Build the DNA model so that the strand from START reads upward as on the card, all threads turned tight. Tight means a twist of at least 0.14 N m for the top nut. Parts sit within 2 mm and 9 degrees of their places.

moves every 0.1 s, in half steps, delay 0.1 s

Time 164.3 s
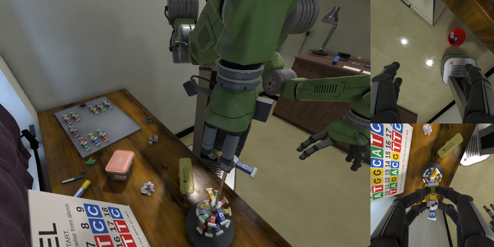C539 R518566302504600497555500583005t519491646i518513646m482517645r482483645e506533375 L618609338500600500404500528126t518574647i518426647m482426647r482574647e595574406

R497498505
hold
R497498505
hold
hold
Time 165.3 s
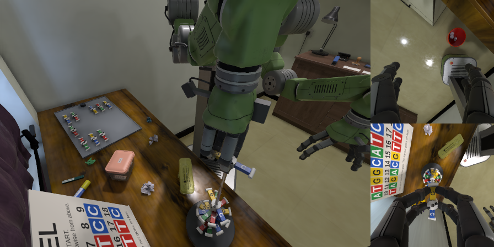C539 R518567303504600497554500584005t519491646i518513646m482517645r482483645e505534375 L617609338500600500404500528126t518574647i518426647m482426647r482574647e595574406

R498514503
R498516503
hold
hold
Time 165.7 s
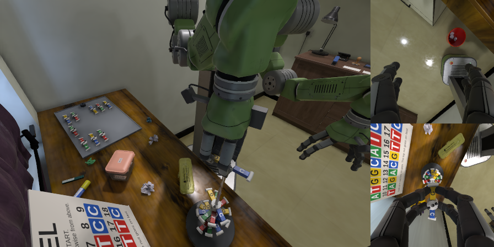C539 R518570303504600497554500584005t519491646i518513646m482517645r482483645e505536375 L617608338500600500404500528126t518574647i518426647m482426647r482574647e595574406

hold
Rt500504497i500486493r500531484
Rt500485501i500509501m500479491r500520492
Rt500477505i500514504
Rt500477504i500514504r500521491
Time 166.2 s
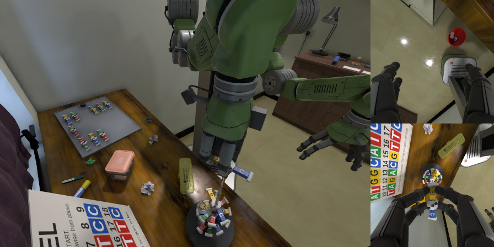C539 R518570303504600497554500584009t519487646i518513645m482517645r482483645e505537375 L617608338500600500404500528126t518574647i518426647m482426647r482574647e595574406

Rt500477502i500515503
Rt500481499i500515502
Rt500482497i500515501m500485494r500516494
Rt500488497i500515500
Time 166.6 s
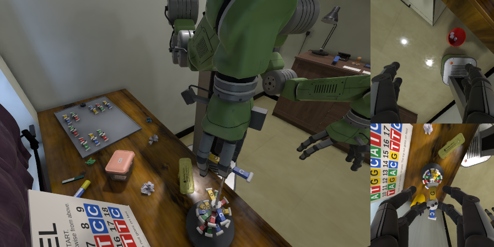C539 R518570303504600497554500584053t519460650i518529650m482517645r482482646e505537375 L617609338500600500404500528126t518574647i518426647m482426647r482574647e595574406

Ri500515499
hold
hold
hold
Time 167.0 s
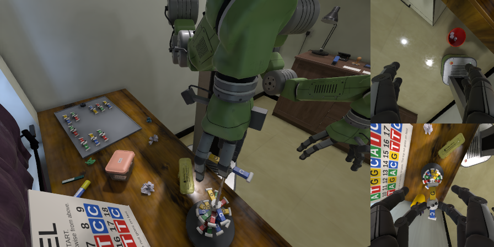C539 R518570303504600497554500584088t519445647i518549650m482518646r482482646e505537375 L617609338500600500404500528126t518574647i518426647m482426647r482574647e595574406

R500508504499500497500
R498520503498500496500
R498536503493500491500
R497550505490500485500
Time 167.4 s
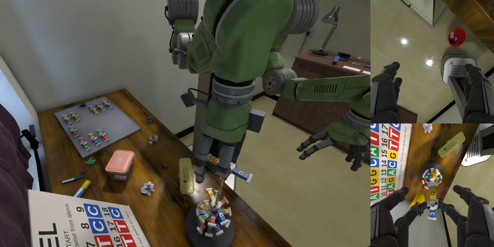C539 R518572303506600497554500584090t519445647i518551650m482518646r482482646e505539376 L617609338500600500404500528126t518574647i518426647m482426647r482574647e595574406

R497570505486500477500
R495584504481500473500
R494590506479500469500
R495588504481500470500
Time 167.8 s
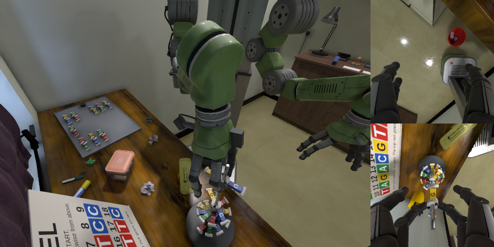C539 R518584303517598489554500584090t519445647i518551650m482518646r482482646e500559380 L617608338500600500404500528126t518574647i518426647m482426647r482574647e595574406

R498578503490500485500
R501566503499500502500
R501550503503500507500
R501540503
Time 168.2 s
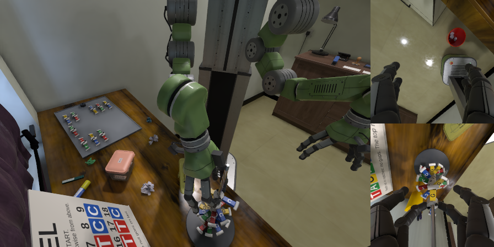C539 R517603303531593480554500584090t519445647i518551650m482518646r482482646e497574387 L617608338500600500404500528126t518574647i518426647m482426647r482574647e595574406

R501526503
R499514502
R499504502
hold
